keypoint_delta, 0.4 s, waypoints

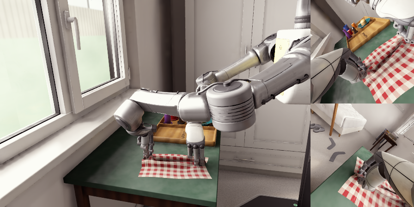R 143 477 776, -1 100 -2, -16 -2 -99, 0, tips 17 39 131, 25 55 133, 6 51 133, -11 45 62. L -54 452 810, 0 100 0, -29 0 -96, 0, tips 18 -48 132, 26 -60 136, 6 -56 134, -11 -47 60. Base. Camera 1242, -1 29 96, 100 5 0

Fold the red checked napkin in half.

R500502500500500500500500500t502525490i497485496m498484493r500502498 L500501500t500489495i497512495m500507495r500500500 B500500500
